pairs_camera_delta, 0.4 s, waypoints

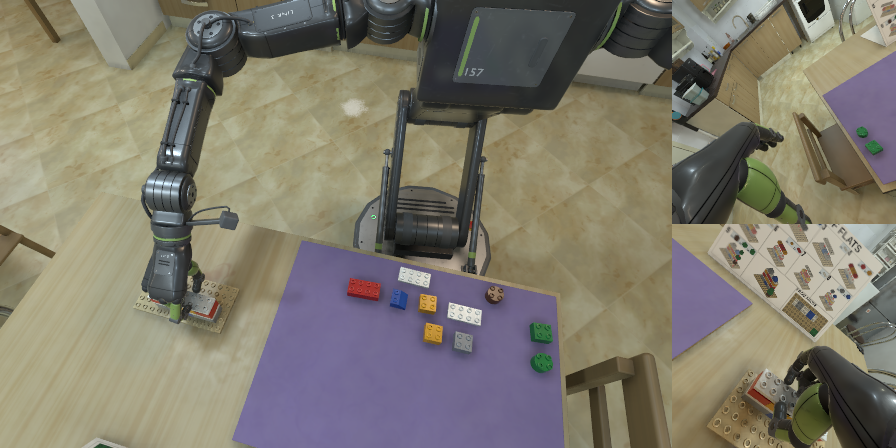R -271 146 715, 2 57 82, -20 81 -56, 14, tips 17 27 107, 18 66 108, 6 45 63, -10 43 56, -22 42 51. L 550 25 491, 0 53 85, 11 -84 53, 96, tips 15 12 123, 21 -106 124, 4 -106 125, -13 -107 122, -28 -104 102. Base. Camera 738, -1 -53 -85

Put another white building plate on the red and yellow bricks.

R: position x=-2 y=+1 z=+1 grip=-14 thumb thumb_x=+0 thumb_y=+11 thumb_z=-5 index index_x=+1 index_y=-9 index_z=-4 middle middle_x=+0 middle_y=+0 middle_z=+0 ring ring_x=+0 ring_y=-1 ring_z=+0 little little_x=+1 little_y=+0 little_z=+0 | L: position x=+0 y=+0 z=+0
